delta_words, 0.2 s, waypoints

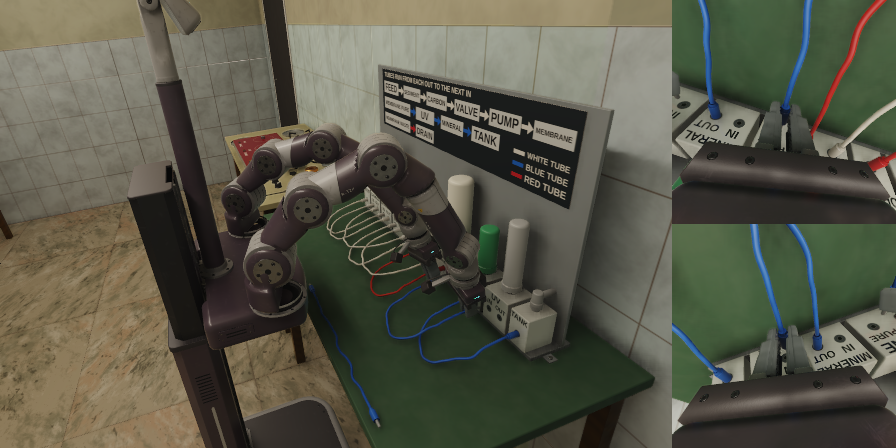R 273 694 836, 20 94 27, -29 -21 93, 13. L 219 699 983, 32 95 -5, -37 18 91, 13. Base. Camera 759, -4 46 89, 100 9 0

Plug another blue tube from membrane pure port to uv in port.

R right 7 down 9 ccw 2 close 13 L right 9 down 8 near 4 cw 2 tipright 1 close 13 B500500500
